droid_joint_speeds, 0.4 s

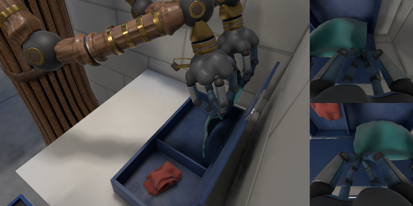R joints -7 32 -24 84 -1 -92 -12, 810 13 267, 43 -2 -90, 67 67 30, 8, tips 0 -13 179, 14 0 178, 0 14 179, -14 0 178. L joints 19 28 -30 92 10 -91 -34, 821 205 266, 42 -2 -91, -61 73 -30, 6, tips 0 13 179, 16 0 178, 0 -13 179, -14 -1 180. Torso joints 601. Base. Camera 879 -431 667, -40 61 -68, 83 56 1

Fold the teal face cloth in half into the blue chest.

[-0.01, -0.13, 0.00, -0.09, 0.01, 0.12, 0.02, 1.00, 0.000, 0.000, 0.000, 0.000, 0.000, 0.000, 0.000, 0.000, 0.000, 0.000, 0.000, 0.000, 0.03, -0.16, -0.01, -0.08, -0.04, 0.11, -0.04, 1.00, 0.000, 0.000, 0.000, 0.000, 0.000, 0.000, 0.000, 0.000, 0.000, 0.000, 0.000, 0.000, 0.000, 0.000, 0.000, 0.000]
